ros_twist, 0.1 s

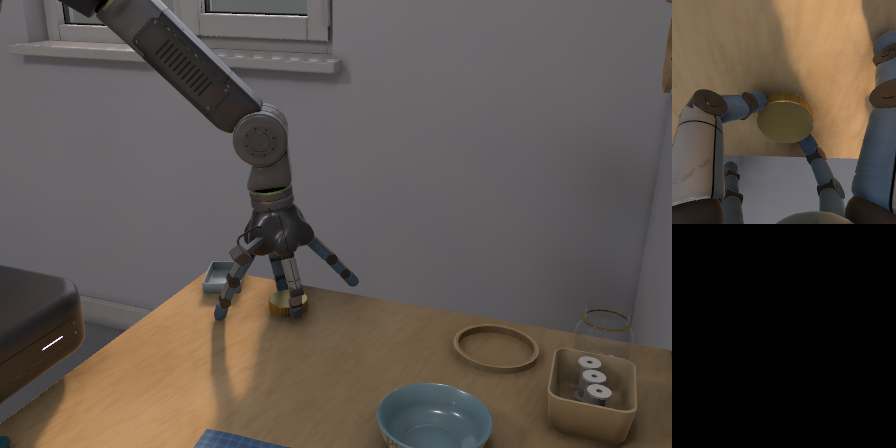R 316 388 757, 10 8 -99, -64 77 0, 52, tips 0 -35 146, 102 0 139, 0 34 146, -100 0 141. Camera 713 -430 1220, -34 87 -36, 93 37 0

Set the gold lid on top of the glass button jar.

twist: {linear: {x: 0.054, y: -0.001, z: 0.111}, angular: {x: 0.05, y: -0.08, z: -0.09}}
gripper: {position: 0.038}
thumb: {thumb_x: 0.000, thumb_y: 0.000, thumb_z: 0.000}
index: {index_x: -0.031, index_y: 0.000, index_z: 0.017}
middle: {middle_x: 0.000, middle_y: 0.000, middle_z: 0.000}
ring: {ring_x: -0.021, ring_y: 0.000, ring_z: -0.015}
